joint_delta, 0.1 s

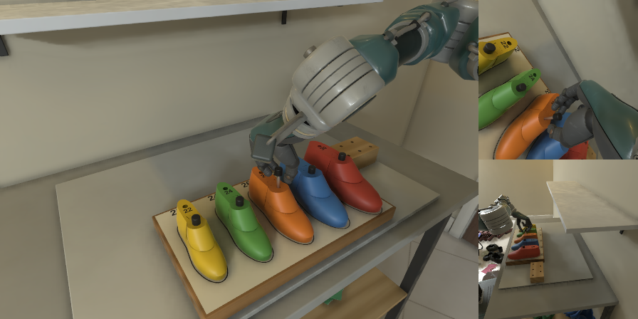R joints 109 41 -96 135 67 -101 85, 429 -103 937, 0 -30 -96, 100 -1 0, 24, tips 15 28 124, 23 67 126, 6 66 125, -10 41 65, -22 39 59. Torso joints 568. Base. Camera 167 221 1226, 63 -56 -54, -67 -74 -1

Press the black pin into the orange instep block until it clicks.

R505501505498507498495500t500500500i500500500m500500500r500499501l500500501 B500500500
